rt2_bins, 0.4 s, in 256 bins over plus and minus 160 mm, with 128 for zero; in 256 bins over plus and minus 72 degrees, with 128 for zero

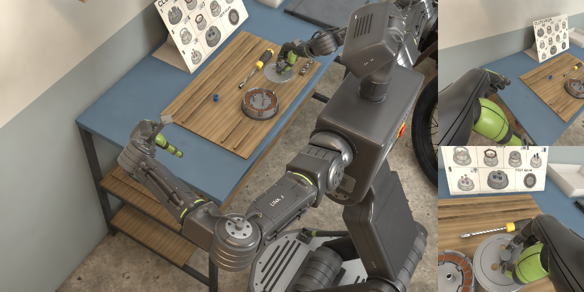R 421 -344 109, 26 34 -91, 81 -59 2, 7, tips 15 30 124, 16 59 126, 6 44 65, -9 40 58, -21 41 52. L 424 305 358, -21 -61 -77, -94 33 -1, 96, tips 15 12 123, 21 -106 124, 4 -106 125, -13 -107 122, -28 -104 102. Base. Camera -167 980 1434, 34 -53 -78, -84 -55 1

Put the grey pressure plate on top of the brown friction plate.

0 128 169 128 128 128 156 255 128 128 128 128 128 128 128 129 126 128 130 127 128 128 127 128 128 128 128 128 128 0 128 128 128 128 128 128 128 128 128 128 128 128 128 128 128 128 128 128
